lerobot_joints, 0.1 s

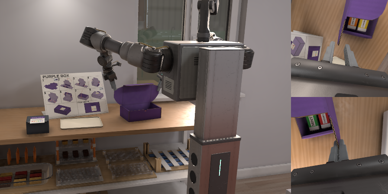R joints 101 8 -123 68 -40 23 -115, 666 -40 168, 13 37 -92, 98 8 17, 2. L joints 109 40 -124 87 -46 19 -123, 629 288 205, 20 -33 -92, -98 -10 -17, 26. Torso joints 759. Base. Camera -1327 832 647, 90 -35 -24, -36 -93 3
{"right_j1.pos": 100.6, "right_j2.pos": 8.0, "right_j3.pos": -122.6, "right_j4.pos": 67.8, "right_j5.pos": -39.6, "right_j6.pos": 23.1, "right_j7.pos": -115.2, "right_grip.pos": 2, "left_j1.pos": 108.8, "left_j2.pos": 40.2, "left_j3.pos": -123.6, "left_j4.pos": 87.4, "left_j5.pos": -46.3, "left_j6.pos": 19.0, "left_j7.pos": -123.4, "left_grip.pos": 24, "t1.pos": 759.2, "forward.pos": 0.0, "left.pos": 0.0, "turn_left.pos": 0.0}

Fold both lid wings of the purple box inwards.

{"right_j1.pos": 100.8, "right_j2.pos": 7.6, "right_j3.pos": -122.9, "right_j4.pos": 67.7, "right_j5.pos": -40.0, "right_j6.pos": 22.7, "right_j7.pos": -115.0, "right_grip.pos": 0, "left_j1.pos": 106.3, "left_j2.pos": 39.1, "left_j3.pos": -123.6, "left_j4.pos": 86.2, "left_j5.pos": -44.8, "left_j6.pos": 17.4, "left_j7.pos": -123.7, "left_grip.pos": 24, "t1.pos": 759.2, "forward.pos": 0.0, "left.pos": 0.0, "turn_left.pos": 0.0}
